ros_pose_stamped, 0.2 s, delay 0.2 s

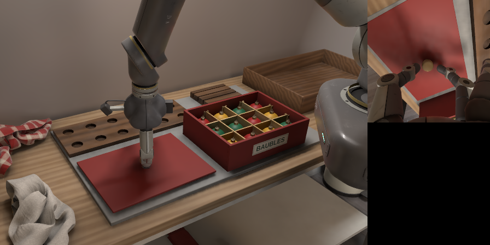R 543 -88 69, 3 -9 -99, 31 -95 10, 41, tips 0 -33 176, 30 124 157, 0 31 178, -30 125 157. Base. Camera 308 712 628, 15 -86 -49, -98 -19 3
pose: {position: {x: 0.5427, y: -0.0885, z: 0.0692}, orientation: {x: 0.986, y: 0.158, z: 0.008, w: 0.049}}
gripper: {position: 0.0408}
thumb: {thumb_x: 0.0000, thumb_y: -0.0332, thumb_z: 0.1760}
index: {index_x: 0.0303, index_y: 0.1243, index_z: 0.1573}
middle: {middle_x: 0.0000, middle_y: 0.0309, middle_z: 0.1784}
ring: {ring_x: -0.0303, ring_y: 0.1249, ring_z: 0.1569}
base: {forward: 0.0000, left: 0.0000, turn_left: 0.000}

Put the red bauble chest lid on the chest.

pose: {position: {x: 0.5427, y: -0.0882, z: 0.0584}, orientation: {x: 0.986, y: 0.159, z: 0.008, w: 0.050}}
gripper: {position: 0.0404}
thumb: {thumb_x: 0.0000, thumb_y: -0.0328, thumb_z: 0.1760}
index: {index_x: 0.0303, index_y: 0.1246, index_z: 0.1576}
middle: {middle_x: 0.0000, middle_y: 0.0314, middle_z: 0.1784}
ring: {ring_x: -0.0303, ring_y: 0.1249, ring_z: 0.1570}
